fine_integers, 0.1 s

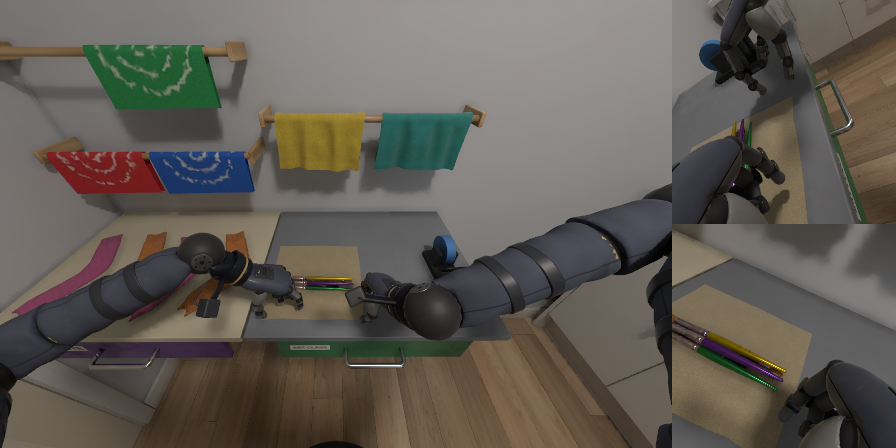R 411 -61 851, 3 29 -96, 100 0 3, 20, tips 15 22 124, 15 71 126, 7 43 74, -10 41 66, -22 39 59. L 416 126 834, -4 -3 -100, -25 97 -2, 44, tips 15 -6 124, 15 -88 126, 6 -44 74, -10 -40 66, -21 -39 59. Base. Head 0 39. Camera 136 0 1316, 78 0 -63, 0 -100 0
41106,-6059,85090,-20760,-20757,-3434,1963,1519,2247,12411,1540,7116,12554,668,4304,7405,-994,4056,6570,-2167,3930,5930,41558,12647,83407,3921,-30736,333,4447,1531,-624,12425,1505,-8779,12581,628,-4362,7422,-1001,-4028,6593,-2134,-3944,5931,0,0,0,-8,6808

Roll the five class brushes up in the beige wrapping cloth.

41080,-6058,85054,-20763,-20754,-3432,1980,1548,2206,12410,1533,7091,12554,666,4306,7417,-997,4069,6527,-2121,3937,5851,41503,12582,83175,1633,-31204,71,4440,1528,-639,12426,1486,-8863,12551,628,-4371,7401,-1021,-4021,6546,-2092,-3946,5859,-14,0,-3,-18,6805
